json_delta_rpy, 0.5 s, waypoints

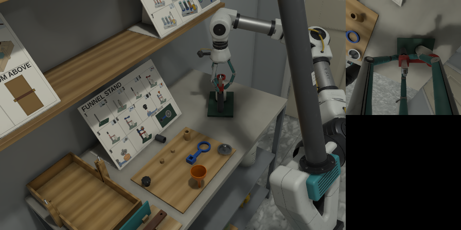R 637 -231 154, 2 -2 -100, 18 -98 2, 28, tips 0 -20 198, 19 12 199, -16 10 199. Base. Camera -93 604 925, 62 -47 -64, -67 -74 -10

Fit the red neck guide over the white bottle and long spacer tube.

{"arm": {"position": {"x": 0.5, "y": 0.3, "z": -15.9}, "grip": 0.08, "thumb": {"thumb_x": 1.0, "thumb_y": 17.8, "thumb_z": -5.2}, "index": {"index_x": -27.0, "index_y": -20.0, "index_z": -13.0}, "middle": {"middle_x": 20.6, "middle_y": -10.7, "middle_z": -7.5}}, "base": {"forward": 0.0, "left": 0.4, "turn_left": 0.0}}
